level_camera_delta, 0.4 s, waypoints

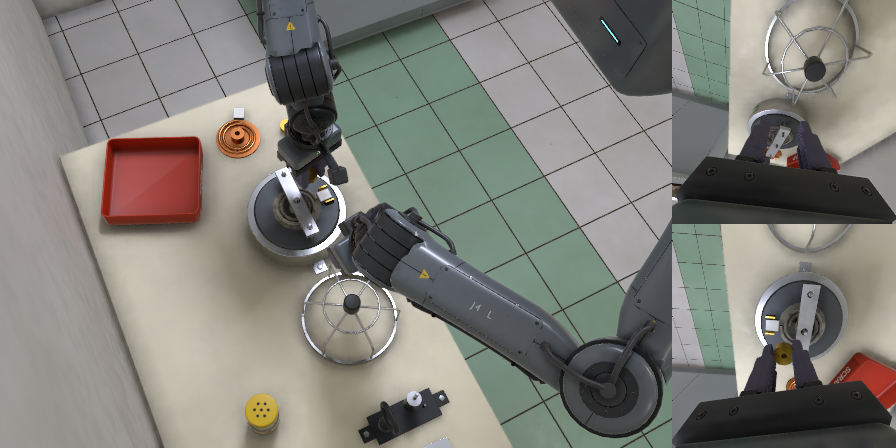R -4 1085 591, 0 100 0, -76 0 -65, 25. L 61 1063 440, -19 94 28, -82 0 -57, 39. Base. Camera 1219, 3 91 42, 100 -4 0

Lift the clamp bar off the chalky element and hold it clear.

R499501578500585500475 L445509575500509500500 B500500500
